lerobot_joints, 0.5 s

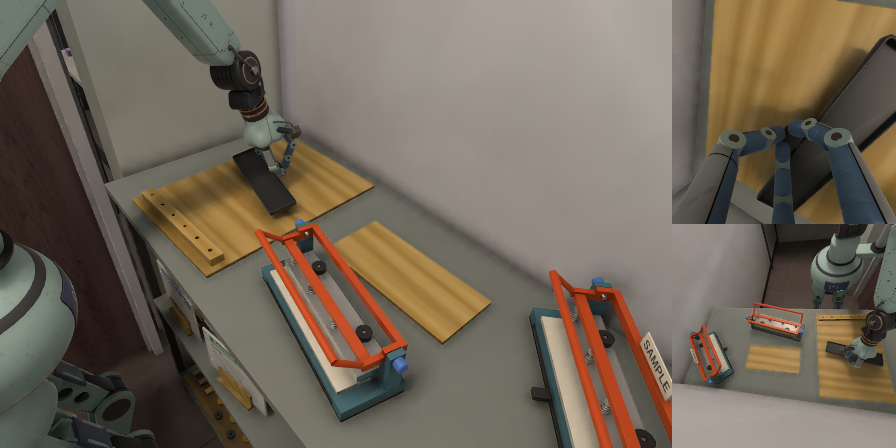R joints -7 39 101 -21 17 -143, 581 51 55, 33 -5 -94, -93 18 -33, 10, tips 0 -8 143, 14 6 146, -14 6 146. Torso joints 304. Base. Camera 97 -720 614, 50 59 -63, 77 -63 3
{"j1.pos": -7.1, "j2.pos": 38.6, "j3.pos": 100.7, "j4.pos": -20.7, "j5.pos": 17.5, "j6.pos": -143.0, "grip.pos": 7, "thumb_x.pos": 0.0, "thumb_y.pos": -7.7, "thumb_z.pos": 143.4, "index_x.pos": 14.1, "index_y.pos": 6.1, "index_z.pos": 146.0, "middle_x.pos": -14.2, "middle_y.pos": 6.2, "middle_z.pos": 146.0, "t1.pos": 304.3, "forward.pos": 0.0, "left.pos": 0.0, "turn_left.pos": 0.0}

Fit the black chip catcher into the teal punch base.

{"j1.pos": -7.9, "j2.pos": 37.7, "j3.pos": 101.1, "j4.pos": -31.5, "j5.pos": 24.2, "j6.pos": -111.9, "grip.pos": 0, "thumb_x.pos": 0.0, "thumb_y.pos": -4.7, "thumb_z.pos": 142.4, "index_x.pos": -2.9, "index_y.pos": 0.2, "index_z.pos": 137.0, "middle_x.pos": 2.8, "middle_y.pos": 1.2, "middle_z.pos": 137.0, "t1.pos": 304.4, "forward.pos": 0.0, "left.pos": -0.1, "turn_left.pos": 0.0}
